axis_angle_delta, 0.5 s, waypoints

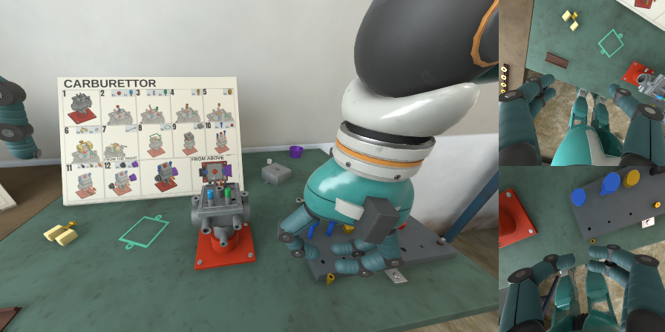R 315 -132 69, 5 1 -100, -30 -95 -2, 16, tips 0 -18 130, 12 16 131, -12 15 130. L 370 235 220, 1 0 -100, 34 -94 1, 80, tips 0 49 146, 12 -48 146, -12 -48 146. Base. Head -9 29. Camera 198 -14 281, 87 -13 -48, -15 -99 0

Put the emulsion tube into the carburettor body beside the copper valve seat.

right position: -1.0 -1.8 -2.6; rotation: 0.00 -0.05 -1.00 8.3; gripper: 1.7; thumb: 0.0 0.0 0.0; index: 0.0 0.0 0.0; middle: 0.0 0.0 0.0
left position: 0.0 0.0 0.0; gripper: 8.1; thumb: 0.0 0.0 0.0; index: 0.0 0.0 0.0; middle: 0.0 0.0 0.0
base: 0.0 0.0 0.0
head: 0.1 -0.1
